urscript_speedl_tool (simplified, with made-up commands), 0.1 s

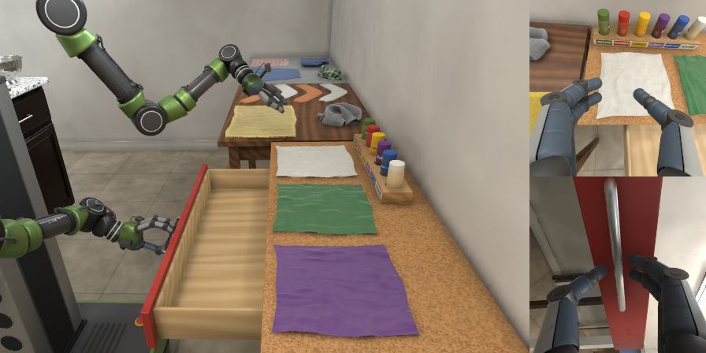R -281 638 906, 100 0 -4, 0 -100 1, 30, tips 0 -24 145, 12 23 147, -12 23 147. L 44 378 1275, 76 64 -8, -10 0 -99, 44, tips 0 31 146, 12 -30 147, -12 -30 147. Base. Camera 1369, -1 45 89, 100 2 0

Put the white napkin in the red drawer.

right: speedl(in_tool([0.000, -0.004, -0.070, 0.00, 0.00, 0.00]), a=5)
right: rq_move(194)
right: set_thumb([0.000, 0.000, 0.000])
right: set_index([0.000, 0.000, 0.000])
right: set_middle([0.000, 0.000, 0.000])
left: speedl(in_tool([0.000, 0.000, 0.000, 0.00, 0.00, 0.00]), a=5)
left: rq_move(167)
left: set_thumb([0.000, 0.000, 0.000])
left: set_index([0.000, 0.000, 0.000])
left: set_middle([0.000, 0.000, 0.000])
set_base([0.000, 0.000, 0.00])
